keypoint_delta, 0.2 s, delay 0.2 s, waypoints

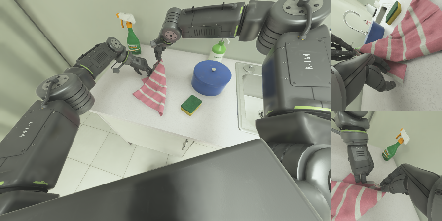R -35 349 521, -2 100 3, -49 -3 87, 0, tips 12 34 106, 20 42 105, 5 44 106, -9 36 47, -18 35 43. L -121 446 514, 9 95 30, -99 6 11, 32, tips 13 -17 105, 20 -61 106, 5 -62 105, -8 -34 56, -18 -33 50. Camera 1390, 0 86 52, 100 0 0

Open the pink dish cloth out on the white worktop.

R499500499t503517494i498493497m499492496r501499500l501499501 L499500497501499501501499501t500500500i500501500m500500500r500499500l500500500
